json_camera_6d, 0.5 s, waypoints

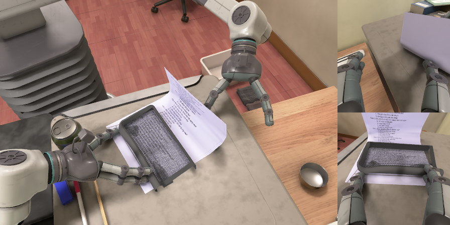R -94 91 601, 74 -7 67, 57 58 -58, 126, tips 0 -75 146, 12 74 147, -12 74 146. L 160 8 623, -13 99 -8, -96 -10 27, 126, tips 0 75 145, 12 -74 147, -12 -74 147. Camera 571, -7 -61 -79
{"right": {"position": [-0.094, 0.091, 0.601], "rotation": [0.349, -0.814, -0.465, 0.575, 0.578, -0.579], "gripper": 0.126, "thumb": [0.000, -0.075, 0.146], "index": [0.012, 0.074, 0.147], "middle": [-0.012, 0.074, 0.146]}, "left": {"position": [0.160, 0.008, 0.623], "rotation": [-0.258, -0.115, -0.959, -0.957, -0.104, 0.270], "gripper": 0.126, "thumb": [0.000, 0.075, 0.145], "index": [0.012, -0.074, 0.147], "middle": [-0.012, -0.074, 0.147]}}

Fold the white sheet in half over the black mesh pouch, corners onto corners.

{"right": {"position": [-0.097, 0.091, 0.597], "rotation": [0.374, -0.816, -0.441, 0.562, 0.578, -0.592], "gripper": 0.126, "thumb": [0.000, -0.072, 0.147], "index": [0.012, 0.074, 0.147], "middle": [-0.012, 0.074, 0.147]}, "left": {"position": [0.156, 0.011, 0.632], "rotation": [-0.282, -0.123, -0.951, -0.943, -0.146, 0.299], "gripper": 0.126, "thumb": [0.000, 0.076, 0.146], "index": [0.012, -0.074, 0.147], "middle": [-0.012, -0.073, 0.147]}}
